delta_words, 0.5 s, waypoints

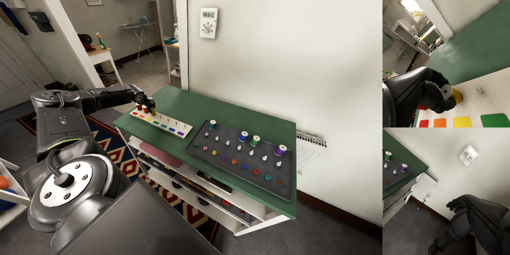R 535 276 -87, 0 100 0, 61 0 79, 81, tips 13 -10 103, 18 89 104, 3 90 105, -11 90 102, -24 88 86. L -248 501 638, 0 100 0, -12 0 -99, 23, tips 13 -21 104, 19 -58 105, 5 -56 105, -8 -36 47, -18 -35 43. Base. Head 38 46. Camera 559, 0 72 70, 100 0 0

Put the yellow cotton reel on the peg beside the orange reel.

R right 0 tipaway 0 L down 5 open 2t500502500i500498500m500498500r500500500l500501501 B500500500 E499500
